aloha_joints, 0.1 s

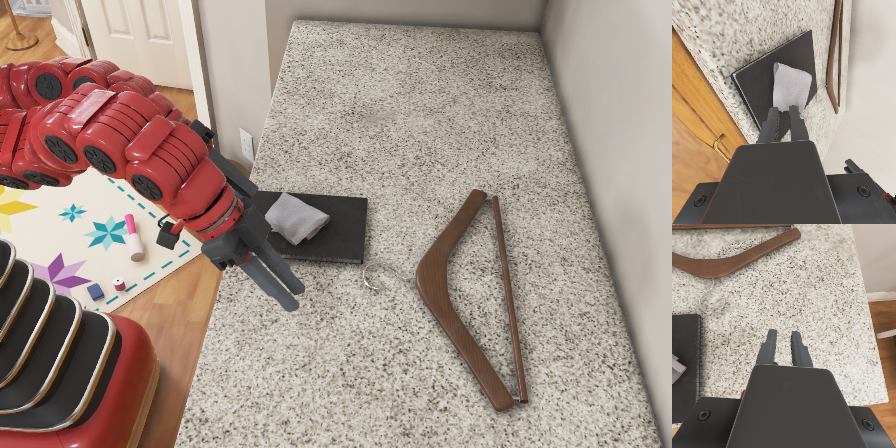R joints 32 14 -20 21 -26 -31 -14, 749 -311 125, 58 -9 -81, -16 -99 -1, 17. L joints -10 2 -29 28 -38 -18 64, 636 -49 60, 78 -21 -59, 57 -15 81, 13. Torso joints 780. Camera 840 -813 757, -5 71 -70, 100 8 1
[-0.177, 0.028, -0.498, 0.481, -0.669, -0.322, 1.116, 0.16, 0.562, 0.246, -0.344, 0.367, -0.445, -0.540, -0.244, 0.22, 0.780]

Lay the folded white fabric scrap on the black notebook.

[-0.388, 0.023, -0.506, 0.559, -0.739, -0.368, 1.090, 0.16, 0.562, 0.247, -0.344, 0.367, -0.446, -0.540, -0.243, 0.22, 0.779]
